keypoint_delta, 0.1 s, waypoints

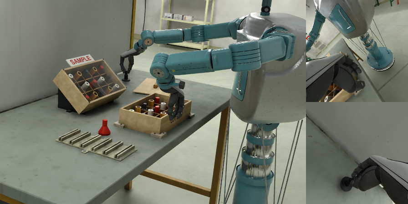R -101 558 2286, -1 100 0, -88 -1 47, 7, tips 15 36 125, 24 57 126, 6 58 125. L 118 517 1481, 0 100 -5, -50 -4 -87, 24, tips 15 -27 124, 24 -66 125, 6 -66 125. Base. Camera 628, 2 30 95, 100 -8 0

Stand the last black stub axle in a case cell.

R540480420494500503506500497t502517494i498492497m500493496 L501500501495499494501500502t500499500i500501500m500501500 B500500500
